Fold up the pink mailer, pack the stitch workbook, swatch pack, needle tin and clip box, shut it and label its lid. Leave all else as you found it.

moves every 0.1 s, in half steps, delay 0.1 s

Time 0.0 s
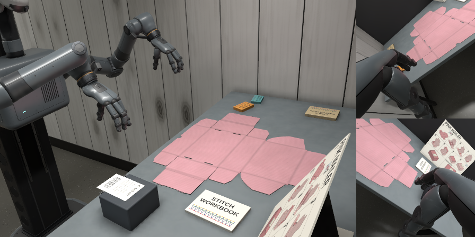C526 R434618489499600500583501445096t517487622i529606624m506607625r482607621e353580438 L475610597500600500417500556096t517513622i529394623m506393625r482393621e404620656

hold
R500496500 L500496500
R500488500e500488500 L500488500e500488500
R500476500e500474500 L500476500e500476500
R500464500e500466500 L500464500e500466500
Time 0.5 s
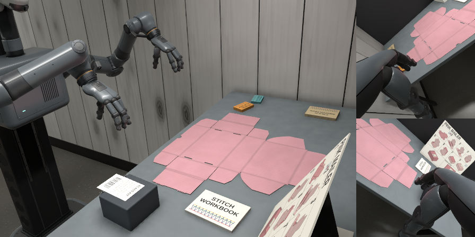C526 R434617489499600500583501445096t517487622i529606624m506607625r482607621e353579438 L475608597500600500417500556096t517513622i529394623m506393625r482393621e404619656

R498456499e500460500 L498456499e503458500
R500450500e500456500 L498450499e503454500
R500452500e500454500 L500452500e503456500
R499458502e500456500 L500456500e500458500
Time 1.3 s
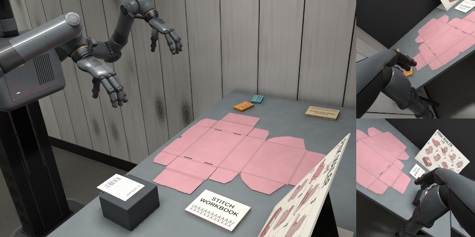C526 R434596489499600500583501445096t517487622i529606624m506607625r482607621e353559438 L475588597500600500417500556096t517513622i529394623m506393625r482393621e404598656

R500462500e500462500 L500462500e500462500
R500462500e500462500 L500462500e500462500
R500460500e500462500 L500460500e500462500
R500460500e500460500 L500460500e500462500
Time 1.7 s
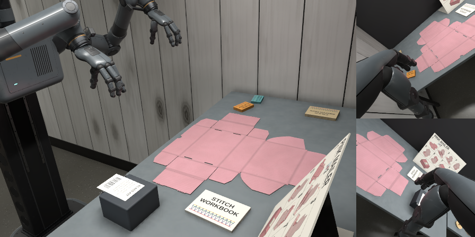C526 R434587489499600500583501445096t517487622i529606624m506607625r482607621e353550438 L475579597500600500417500556096t517513622i529394623m506393625r482393621e405589656

R500464500e500462500 L498462499e498462499
R498458499e500458500 L498460499e500458500
R497458500e500458500 L500460500e500460500
R500462500e500462500 L500462500e500462500
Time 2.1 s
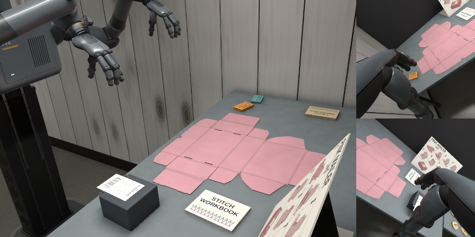C526 R434578489499600500583501445096t517487622i529606623m506607625r482607621e353541438 L475570597500600500417500556096t517513622i529394623m506393625r482393621e405581656

R500470500e500466500 L500468500e497464500
R500478500e500472500 L500478500e493472500
Re500482500 L500490500
hold
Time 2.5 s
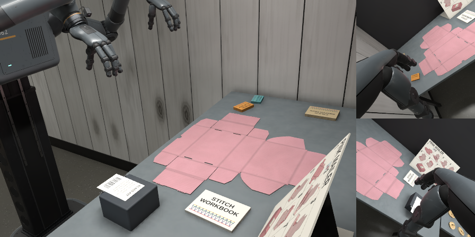C526 R434574489499600500583501445096t517487622i529606623m506607625r482607621e353536438 L475565597500600500417500556096t517513622i529394623m506393625r482393621e404575656

hold
hold
hold
L496530475498504499500
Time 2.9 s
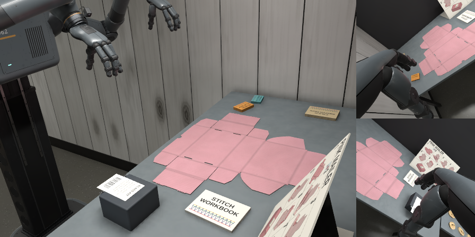C526 R434574489499600500583501445096t517487622i529606623m506607625r482607621e353535438 L475566597500600500417500556096t517513622i529394623m506393625r482393621e404575656

L493564451498510496500
L491578443496512495500
L491578443496512495500
L492576445496512495500
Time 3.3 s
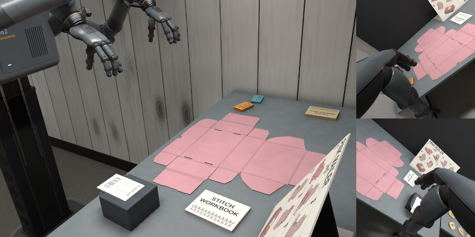C526 R434574489499600500583501445096t517487622i529606623m506607625r482607621e353535438 L474581585503600498422503562096t517513622i529394623m506393625r482393621e399581655

L492574445495512497500
L490576444495510497500
L491578443496510495500
L491578443496512495500
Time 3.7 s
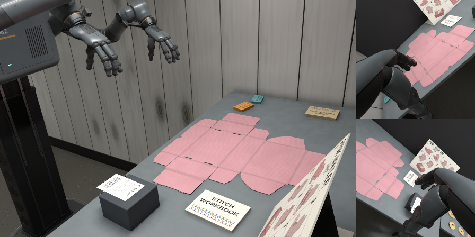C526 R434574489499600500583501445096t517487622i529606623m506607625r482607621e353535438 L472598573505600494427508568096t517513622i529394623m506393625r482393621e396585654

L493576444496512495500
L493574444496512495500
L492576445495512497500
L492578445495510497500
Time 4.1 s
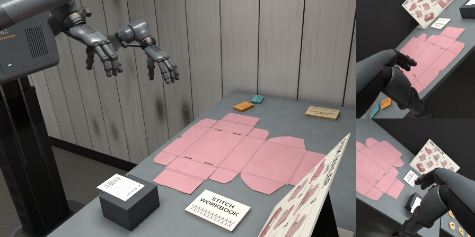C526 R434574489499600500583501445096t517487622i529606623m506607625r482607621e353535438 L470614561507599491434511575096t517513622i529394623m506393625r482393621e396590650

L492572448496510495500
L496542468
L498514489
hold
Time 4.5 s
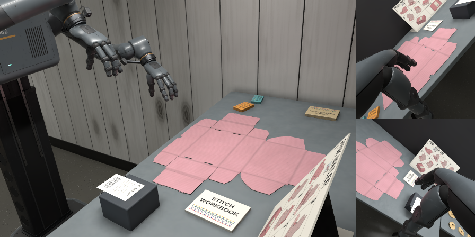C526 R434574489499600500583501445096t517487622i529606623m506607625r482607621e353535438 L469624553509599489438514577096t517513622i529394623m506393625r482393621e395594647

hold
hold
hold
B497500500
B488500500
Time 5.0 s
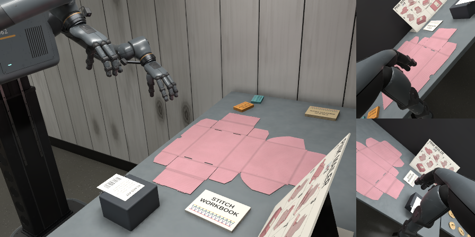C526 R434574489499600500583501445096t517487622i529606623m506607625r482607621e353535438 L469624553509599489438514577096t517513622i529394623m506393625r482393621e395594647

B475500500
L495496504 B463500500
B453500500
B445500500
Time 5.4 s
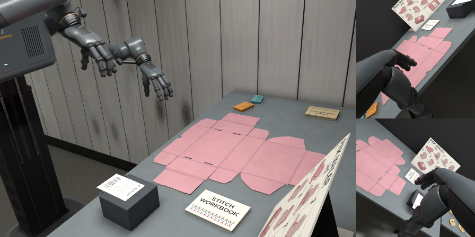C526 R427574494499600501583501445096t517487622i529606623m506607625r482607621e345535443 L462625558509599489438514577096t517513622i529394623m506393625r482393621e387594652

B439500500
B438500499
B439500499
B442500499
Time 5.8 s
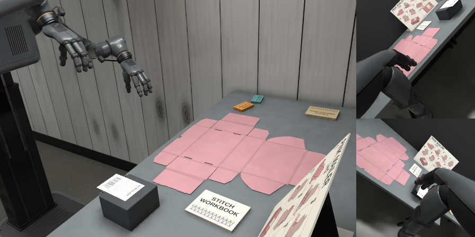C526 R402574510499600500583501445096t517487622i529606623m506607625r482607621e318535461 L437624574509599489438514577096t517513622i529394623m506393625r482393621e360594670

B448500500
B458500500
B468500500
B481500500
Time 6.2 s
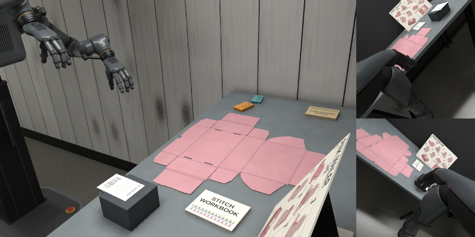C526 R383573522500600500583500445096t517487622i529606623m506607625r482607621e302535471 L418624586510599489438515577096t517513622i529394623m506393625r482393621e345594681

B494500501
B502500506
B505500515
B506500527
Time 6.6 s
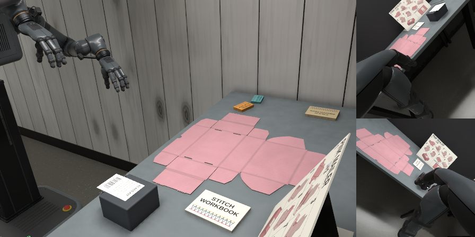C526 R383574524499600500584501445096t517487622i529606623m506607625r482607621e303535472 L417624588509599489437514577096t517513622i529394623m506393625r482393621e342595682

R499498504 B508500537
L498498506 B511501545
R502500504 B513501552
B515501559
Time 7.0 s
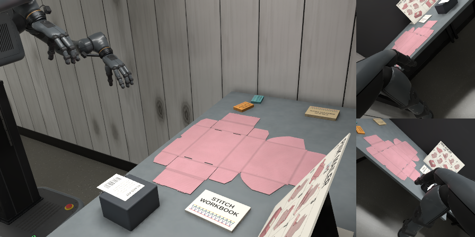C526 R393573535499600500590501456096t517487622i529606623m506607625r482607621e323535475 L420624604511599490429514569096t517513622i529394623m506393625r482393621e334594688

B516501564
B517501570
L498500503 B519501575
B519501578
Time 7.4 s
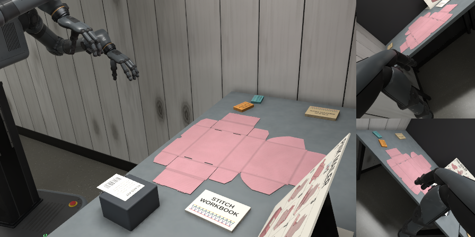C526 R408574553499600500596501472096t517487622i529606623m506607625r482607621e345535481 L422624625512599492418514555096t517513622i529394623m506393625r482393621e324594693

B520502580
B520502581
B520502579
B519502577
